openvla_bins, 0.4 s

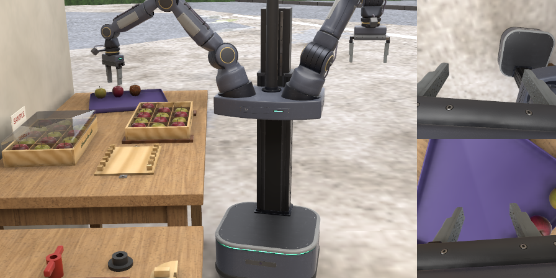R -427 -264 2357, 3 95 30, -70 -20 69, 68. L 593 -296 1925, 3 95 31, -96 -6 26, 110. Base. Camera 578, -3 -95 -31

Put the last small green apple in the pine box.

82 112 186 128 128 128 157 128 128 128 128 128 128 255 128 128 128
